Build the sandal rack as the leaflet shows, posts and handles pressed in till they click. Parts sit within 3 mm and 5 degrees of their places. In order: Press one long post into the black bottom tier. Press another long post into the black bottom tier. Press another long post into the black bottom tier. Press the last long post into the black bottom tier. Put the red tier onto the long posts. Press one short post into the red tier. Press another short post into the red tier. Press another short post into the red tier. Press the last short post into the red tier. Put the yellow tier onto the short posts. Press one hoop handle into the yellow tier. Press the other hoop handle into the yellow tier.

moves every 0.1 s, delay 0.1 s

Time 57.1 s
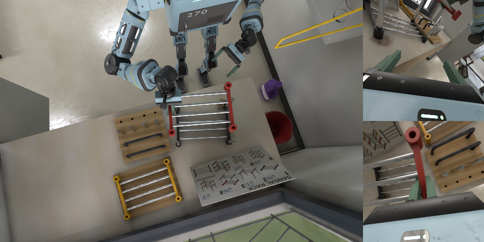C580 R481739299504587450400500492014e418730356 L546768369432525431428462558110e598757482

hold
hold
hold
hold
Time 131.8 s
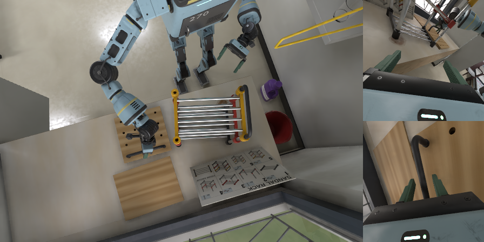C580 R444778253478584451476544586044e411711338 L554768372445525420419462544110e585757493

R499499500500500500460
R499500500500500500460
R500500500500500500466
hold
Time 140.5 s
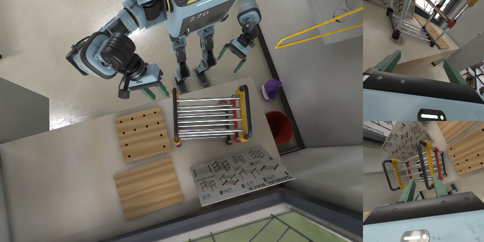C580 R476671300543584467410544496044e403680339 L554768372445525420419462544110e585757493

hold
hold
hold
hold
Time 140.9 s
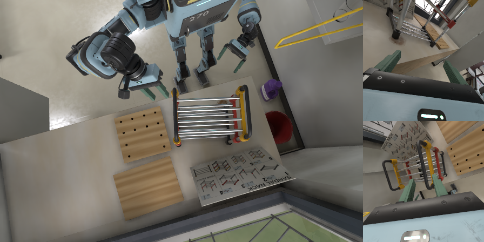C580 R476671300543584467410544496044e403680339 L554768372445525420419462544110e585757493

done
